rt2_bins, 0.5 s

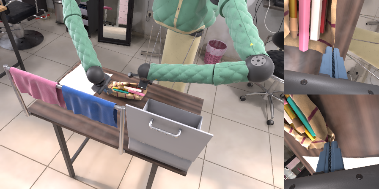R 699 -55 814, -45 -13 -89, 89 4 -45, 2. L 514 94 828, -45 -25 -86, -83 -25 50, 2. Camera 1330 587 1653, -62 -38 -69, -60 80 10

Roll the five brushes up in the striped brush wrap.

0 128 128 128 128 128 128 245 130 129 129 129 128 127 246
